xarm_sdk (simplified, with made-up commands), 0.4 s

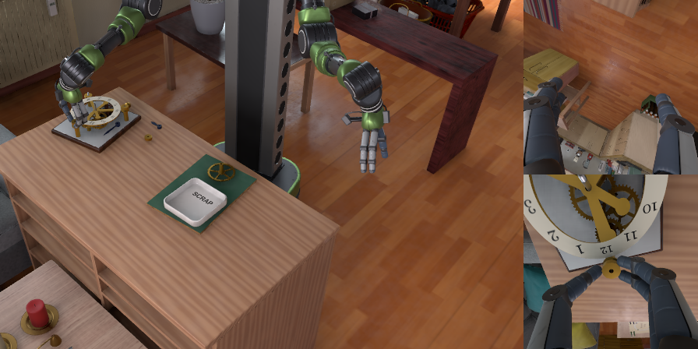R 634 -291 884, 1 0 -100, 18 98 1, 21, tips 0 -21 145, 12 17 146, -12 18 146. L 532 686 1057, 33 34 -88, -94 6 -33, 126, tips 0 75 145, 12 -74 147, -12 -74 147. Base. Camera 1766 920 2073, -68 -31 -67, -46 89 4
right.set_servo_cartesian([634.1, -290.6, 884.0, 179.7, 0.3, 169.7])
right.set_gripper_position(142)
right.move_thumb(0.0, -20.8, 145.1)
right.move_index(11.5, 17.2, 146.4)
right.move_middle(-11.5, 17.6, 146.4)
left.set_servo_cartesian([531.9, 686.2, 1056.9, -159.2, 20.1, -86.4])
left.set_gripper_position(850)
left.move_thumb(0.0, 75.2, 145.4)
left.move_index(11.5, -74.1, 146.5)
left.move_middle(-11.5, -74.1, 146.5)
base.move(0.0, 0.0, 0.0)

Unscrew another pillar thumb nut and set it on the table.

right.set_servo_cartesian([634.4, -291.0, 885.2, 180.1, 0.2, 178.1])
right.set_gripper_position(10)
right.move_thumb(0.0, -8.8, 140.6)
right.move_index(11.5, 7.7, 142.9)
right.move_middle(-11.5, 7.8, 143.2)
left.set_servo_cartesian([531.8, 686.0, 1057.1, -159.2, 20.0, -86.4])
base.move(0.0, 0.1, 0.0)
